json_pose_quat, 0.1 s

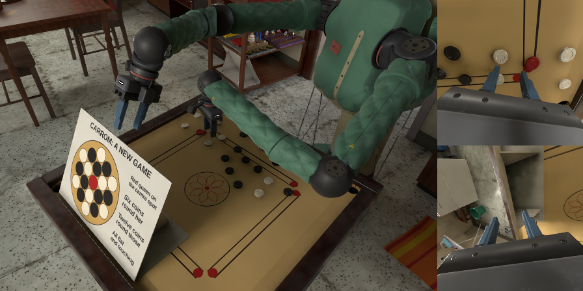R 1036 223 307, 46 20 -87, -80 -34 -50, 50. L 726 15 42, 0 0 -100, 9 -100 0, 42. Base. Camera 1083 918 819, -30 -69 -66, -92 38 2
{"right": {"position": [1.036, 0.223, 0.307], "rotation": [0.215, -0.807, 0.532, -0.143], "gripper": 0.050}, "left": {"position": [0.726, 0.015, 0.042], "rotation": [0.000, 0.999, 0.047, -0.002], "gripper": 0.042}, "base": [0.000, 0.000, 0.000]}

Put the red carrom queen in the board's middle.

{"right": {"position": [1.036, 0.223, 0.308]}, "left": {"position": [0.739, -0.020, 0.034], "rotation": [0.000, 0.999, 0.050, 0.002]}}
